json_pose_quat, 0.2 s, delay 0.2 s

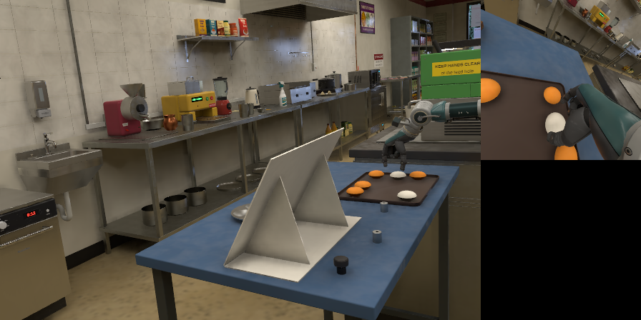R 484 -565 60, 5 7 -100, 86 -50 0, 44, tips 15 6 124, 15 87 125, 6 43 74, -10 40 66, -22 39 60. Base. Camera 63 1018 440, 56 -80 -20, -83 -55 -9
{"arm": {"position": [0.484, -0.565, 0.060], "rotation": [0.020, -0.866, -0.498, -0.039], "gripper": 0.044, "thumb": [0.015, 0.006, 0.124], "index": [0.015, 0.087, 0.125], "middle": [0.006, 0.043, 0.074], "ring": [-0.010, 0.040, 0.066], "little": [-0.022, 0.039, 0.060]}, "base": [0.000, 0.000, 0.000]}

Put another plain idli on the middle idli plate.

{"arm": {"position": [0.473, -0.577, 0.056], "rotation": [0.021, -0.866, -0.498, -0.038], "middle": [0.006, 0.043, 0.073], "ring": [-0.010, 0.040, 0.065], "little": [-0.021, 0.039, 0.059]}}
